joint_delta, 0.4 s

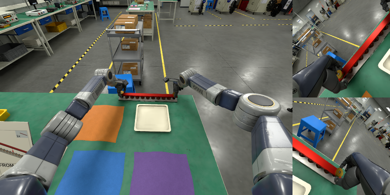R joints 17 82 -97 36 74 -45 29, 746 -189 58, 0 0 -100, 100 -2 0, 19, tips 17 23 125, 15 70 126, 6 44 74, -10 41 66, -22 40 60. L joints 10 70 -47 28 51 -53 -12, 750 157 56, 0 0 -100, -94 34 0, 22, tips 15 -21 124, 15 -72 125, 6 -43 74, -10 -40 66, -22 -39 59. Torso joints 524. Base. Head 0 43. Camera 118 0 611, 73 0 -68, 0 -100 0

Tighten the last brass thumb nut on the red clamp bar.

R498499501496501501497489t480508500i518492500m500500499r500500499l500500500 Li500500500m499500500r500500500l501500499 B500500500 E501500
